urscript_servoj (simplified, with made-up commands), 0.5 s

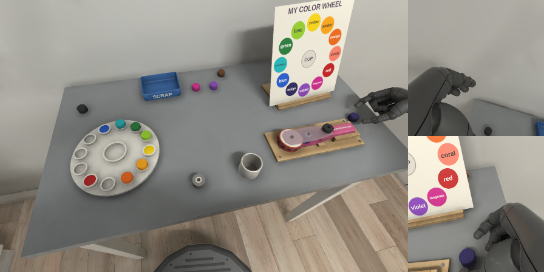R joints 82 87 -90 77 151 -43 -19, 499 -496 33, 12 70 -70, 99 -17 0, 29, tips 15 16 125, 15 77 126, 6 43 74, -10 40 66, -21 39 60. L joints 41 76 14 121 77 -87 84, 455 373 299, 45 -55 -71, -77 -64 0, 96, tips 15 12 123, 21 -106 124, 4 -106 125, -13 -107 122, -28 -104 102. Torso joints 185. Base. Camera 149 -6 456, 57 -5 -82, -7 -100 1
right: servoj([1.4311, 1.5233, -1.5708, 1.3399, 2.6389, -0.7542, -0.3276])
right: rq_move(177)
right: set_thumb([0.015, 0.016, 0.125])
right: set_index([0.015, 0.077, 0.126])
right: set_middle([0.006, 0.043, 0.074])
right: set_ring([-0.010, 0.040, 0.066])
right: set_little([-0.021, 0.039, 0.060])
left: servoj([0.7191, 1.3341, 0.2486, 2.1188, 1.3414, -1.5120, 1.4666])
left: rq_move(0)
left: set_thumb([0.015, 0.012, 0.123])
left: set_index([0.021, -0.106, 0.124])
left: set_middle([0.004, -0.106, 0.125])
left: set_ring([-0.013, -0.107, 0.122])
left: set_little([-0.028, -0.104, 0.102])
set_torso([0.185])
set_base([0.000, 0.000, 0.0000])

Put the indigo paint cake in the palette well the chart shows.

right: servoj([1.4001, 1.5207, -1.5830, 1.3764, 2.6572, -0.6926, -0.3504])
right: rq_move(255)
right: set_thumb([0.015, 0.029, 0.124])
right: set_index([0.016, 0.060, 0.125])
left: servoj([0.7196, 1.3344, 0.2475, 2.1187, 1.3415, -1.5115, 1.4669])
